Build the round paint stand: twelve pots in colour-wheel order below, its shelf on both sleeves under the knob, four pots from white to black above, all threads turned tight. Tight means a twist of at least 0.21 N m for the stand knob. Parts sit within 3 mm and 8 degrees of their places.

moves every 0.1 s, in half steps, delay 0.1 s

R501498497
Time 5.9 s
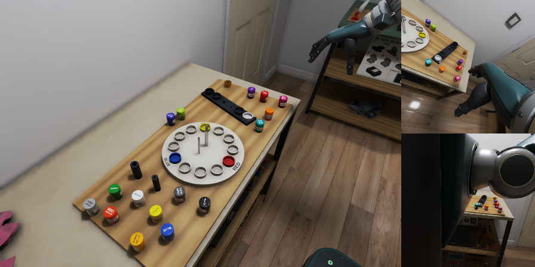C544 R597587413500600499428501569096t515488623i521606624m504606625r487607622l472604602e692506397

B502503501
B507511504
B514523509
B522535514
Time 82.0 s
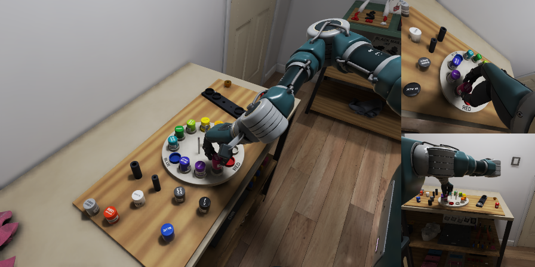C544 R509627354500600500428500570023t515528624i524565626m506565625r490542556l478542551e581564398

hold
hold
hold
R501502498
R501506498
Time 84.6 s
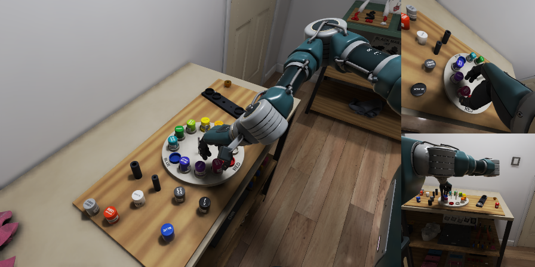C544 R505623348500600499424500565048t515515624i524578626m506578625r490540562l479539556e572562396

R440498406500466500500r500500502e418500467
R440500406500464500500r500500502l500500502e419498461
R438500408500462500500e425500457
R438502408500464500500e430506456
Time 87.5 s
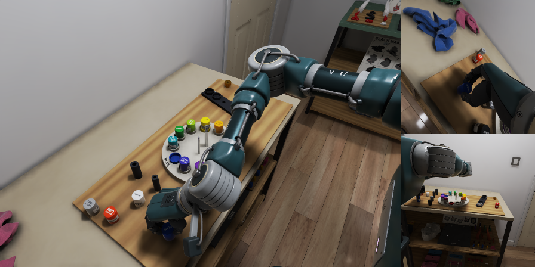C544 R477633307500600499402500520022t515528624i524564626m506565625r490540561l479539555e541568376

R498446553l500500498
R500452582503498500500r500501497l500501498
R501464600500496500500l500501498e567462554
R502472606500496500500
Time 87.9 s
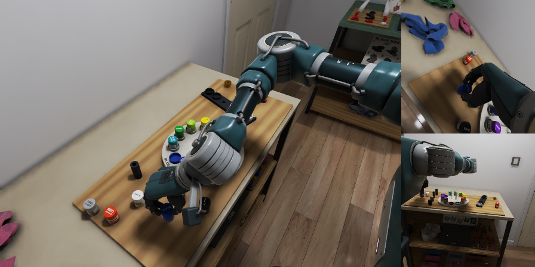C544 R477623320500600500402500519023t515527624i524564626m506565625r491541558l479540553e551561385

R501478607500496500500t502520494r499501499l500501499
R499480606
R499482606500496500500
R499486606t503522493i498487496m500490496r500501499l500501499e562482528
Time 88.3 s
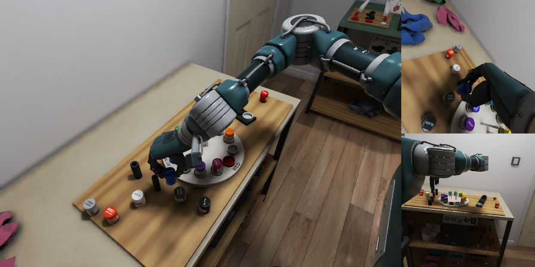C544 R477618343500600499401500516023t515527624i524564626m506565625r490542557l478541551e566557394

R499496603
R500510592502498501500t503525492i498486496m500489496r500501499
R501530563t503528490i498485495m500488495
R502544531
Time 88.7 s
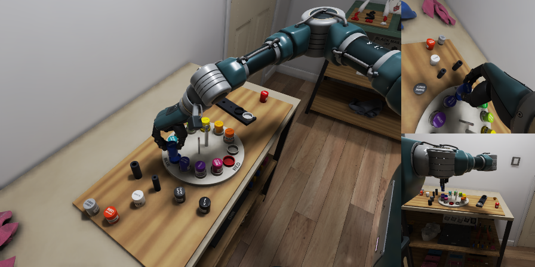C544 R477619363500600499401500514023t515527624i524564626m506565625r490543556l478542551e575556397

R501544508
R500532500
R500518497
R501512496
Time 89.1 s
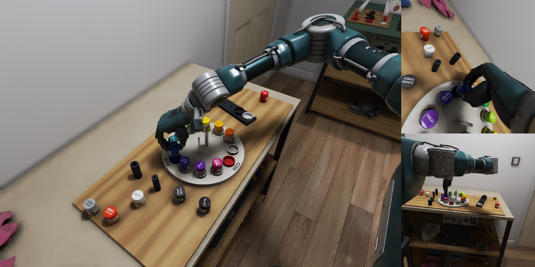C544 R477627366500600499401500514022t515527624i525564626m506565625r490543556l478542551e575560397

Rt504526491
hold
R500498497
hold
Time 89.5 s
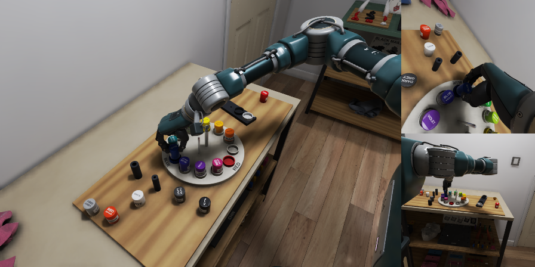C544 R477628366500600499401500514022t515527624i525564626m506565625r490543556l478542551e575561397

Rt503525492i497486495m500489496
R502502497
R502504497501500498500
R502508497
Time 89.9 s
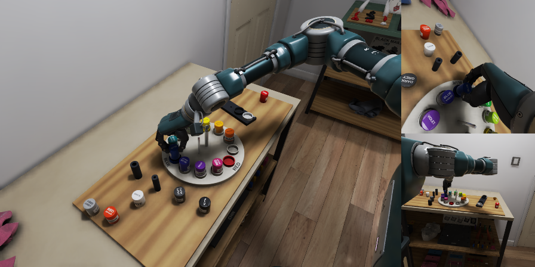C544 R477629366500600500401500514023t515527624i524563626m507565625r490543556l478542551e575561397

R500510497
R500512497
R500512497
R501510498e500500500
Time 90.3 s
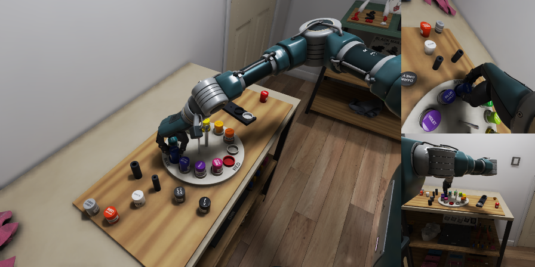C544 R477631366500600500401500514023t515527624i524563626m507565625r490543556l478542551e574562397

R502508497e500498500
hold
hold
Rt504524492i497487495m499490496
Rt502512497i499494498m500495498
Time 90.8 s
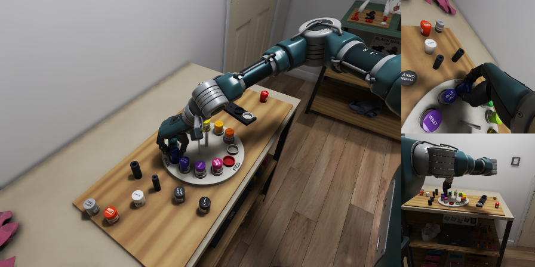C544 R477632366500600500401500514023t515527624i524563626m507565625r490543556l478542551e574562397

Rt500499500i501500500m501500500
R501502498500500500500i500501500m500501500
Rt500499500i500502500m500502500
R501496498t500499500i499502500m500502500
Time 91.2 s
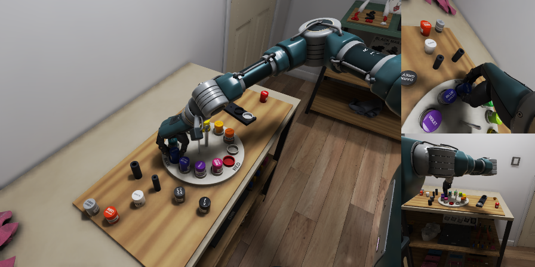C544 R477632366500600500401500514026t515525624i525565626m507566625r490543556l478542551e574562397

R500486497t500497500i500503500m500503500
R500472497t500492500i500510500m500509500r500498503l500499501
R498464493t500491500i500512500m500510500r500498506l501498505
R483460475499496502500r500499505l500498504
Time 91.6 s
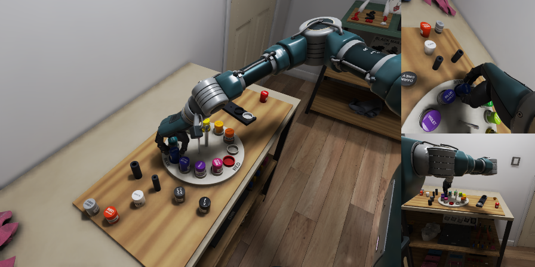C544 R477629366500600500401500514038t515520624i525572626m507573625r490541557l478541551e575560397

R465464450500490500500r500500503l501498506
R446478428500484500500i499501500r500500502e432490475
R432490413500478500500r500500502l501500504e420494467
R428498408500472500500r500500502l500500502e416502459
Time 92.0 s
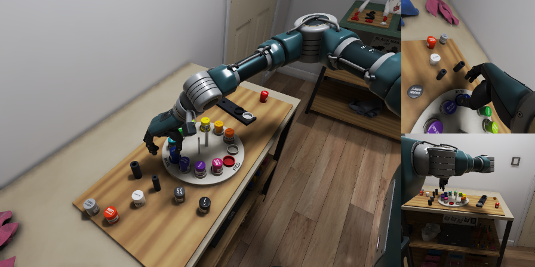C544 R469623356500600499400500506049t515515624i524579626m507578625r490541562l479539558e563558393

R428500405500470500500r500500502e418506453
R430502406500470500500r500500502e417506447
R430502406502470501500r500500502e419510441
R432504410500472503500t500501500e423512436
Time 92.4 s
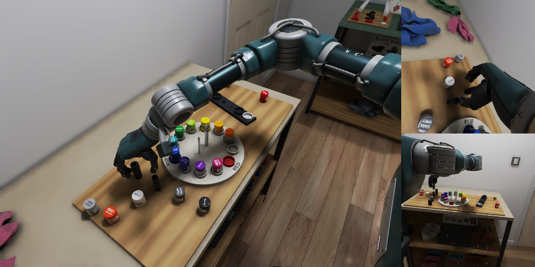C544 R454623337501600499401501485049t515515624i523579626m507578625r490541565l478539559e545559382

R435502416499476502500
R449514431500484500500
R462520450500492500500
R482524474
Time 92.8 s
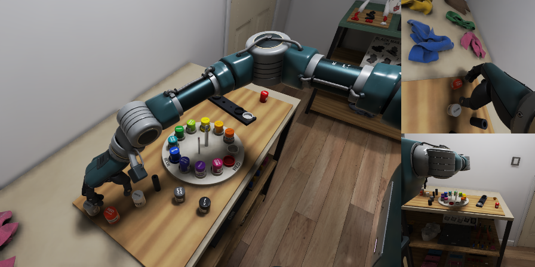C544 R441625321501600499405501470048t515515624i523579626m507578625r490541566l478539559e533562370

R494526491500498503500
R501520498
R503514500
hold
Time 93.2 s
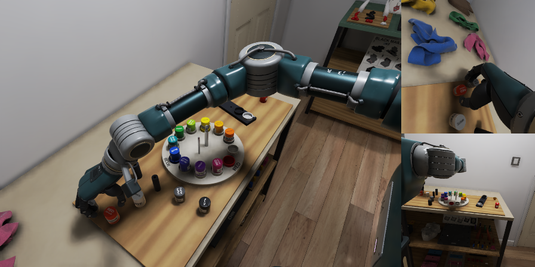C544 R439630319500600499405500469048t515515624i523579626m507578625r490541566l478539559e533565368

hold
hold
R501512498t500506500i500494500m499494500
R504524498500502500500t500511500i500488500m499489500
